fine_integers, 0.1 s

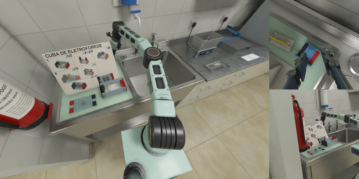R 774 148 77, 25 33 -91, 80 -60 0, 36. Base. Camera -9 118 581, 57 -14 -81, -24 -97 0
77424,14769,7708,-25961,-12984,-5634,3601,0,0,0

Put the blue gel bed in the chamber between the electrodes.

76377,15538,7508,-24791,-14802,-5301,3601,10,3,0
